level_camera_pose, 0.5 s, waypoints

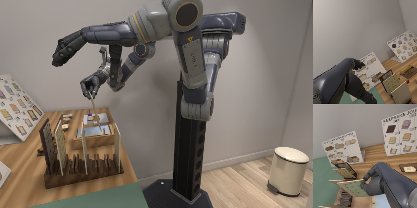R -261 157 695, 28 60 -75, -96 20 -20, 0, tips 15 41 124, 17 52 125, 6 45 62, -10 43 56, -22 42 51. L -151 33 404, -47 87 17, 88 44 16, 96, tips 15 12 123, 21 -106 124, 4 -106 125, -13 -107 122, -28 -104 102. Base. Camera 371, 0 25 97, 100 -2 0
R435539424528560425404520480000t500500500i500500500m500500500r500500500l500500500 L462508351453587517588544516096t500500500i500500500m500500500r500500500l500500500 B500500500

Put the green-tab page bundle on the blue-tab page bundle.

R425543433556555438427569496000t504522490i503477489m500499500l501500501 L462508351454587517588544516096
